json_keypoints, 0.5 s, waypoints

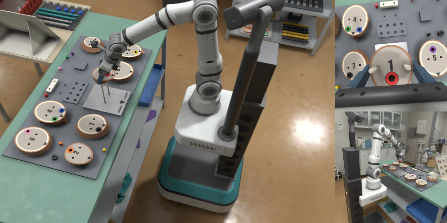R 533 112 209, 40 1 -92, 0 -100 0, 93. Base. Camera 4 1051 1293, 14 -59 -79, -96 -26 3
{"arm": {"points": [485.4, 111.3, 319.2, 533.0, 168.4, 209.4, 533.6, 55.5, 209.0]}, "base": [0.0, 0.0, 0.000]}

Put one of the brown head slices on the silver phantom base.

{"arm": {"points": [484.7, 111.5, 217.2, 532.4, 163.1, 107.4, 532.9, 61.1, 107.0]}, "base": [-0.1, 0.0, 0.000]}
